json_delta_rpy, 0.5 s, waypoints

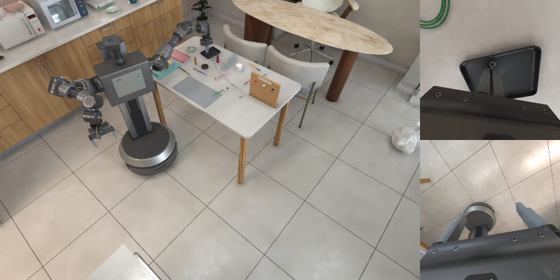R 560 -310 236, 0 0 -100, 0 -100 0, 110. L -201 833 23, 0 0 -100, 32 95 0, 4. Base. Camera 1762 -266 1449, -56 31 -77, 52 85 -4

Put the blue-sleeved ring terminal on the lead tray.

{"right": {"position": {"x": 0.0, "y": -0.3, "z": -0.1}}, "left": {"position": {"x": 0.1, "y": -0.2, "z": -4.3}, "rotation": {"roll": 0.0, "pitch": 0.1, "yaw": 0.0}, "grip": 0.20}, "base": {"forward": -0.2, "left": 0.0, "turn_left": 0.0}}
